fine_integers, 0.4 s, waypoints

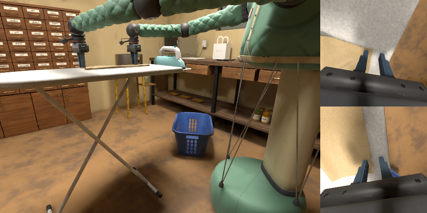R 816 -241 893, -1 0 -100, 72 -69 -1, 28. L 1057 12 893, -1 0 -100, 74 -67 0, 28. Camera 484 986 981, 12 -94 -31, -99 -12 0
81646,-24055,89333,-28870,-12257,55,2826,105655,1162,89323,28689,12764,-120,2787

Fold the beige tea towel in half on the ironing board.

81256,-23661,88984,-28840,-12248,60,1660,105193,1570,88962,28688,12767,-9,1123
